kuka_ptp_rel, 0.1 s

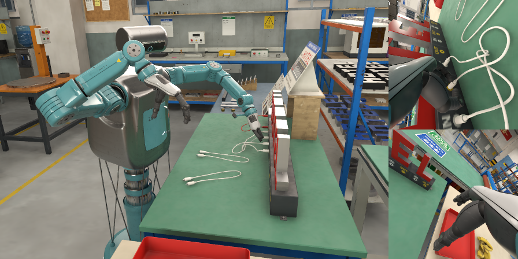R joints 145 79 -97 120 93 -91 41, 416 -355 371, 0 0 -100, 100 0 0, 96, tips 15 -12 123, 21 106 124, 4 106 125. L joints 101 62 -119 95 95 -20 -45, 564 321 51, 38 18 -91, -42 91 1, 12, tips 17 -28 106, 18 -66 108, 6 -44 75. Torso joints 286. Base. Camera 876 -1179 675, -39 85 -35, 91 41 -3

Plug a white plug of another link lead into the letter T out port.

R: PTP_REL {A1 0.09, A2 -0.03, A3 0.07, A4 -0.10, A5 0.08, A6 -0.10, A7 -0.06}
L: PTP_REL {A1 -1.25, A2 2.24, A3 2.29, A4 3.67, A5 -11.43, A6 -2.87, A7 12.48}
L: GRIP(12.0)
